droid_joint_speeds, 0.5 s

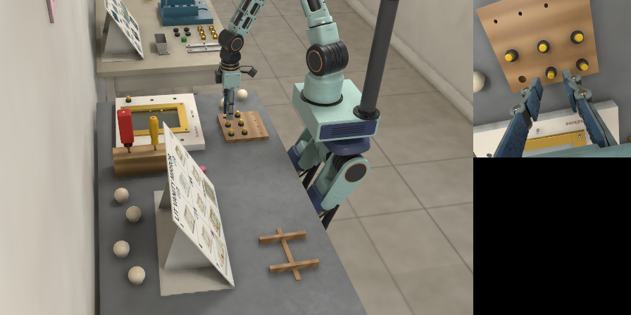R joints 70 30 57 136 -46 35 23, 338 -111 81, 0 -1 -100, 0 100 -1, 36. Torso joints 374. Base. Camera 698 1521 1109, -19 -78 -59, -98 21 3

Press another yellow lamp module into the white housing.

[-0.21, 0.17, -0.26, 0.01, -0.35, -0.13, 0.29, 0.74, 0.002, 0.000, 0.000, 0.000]
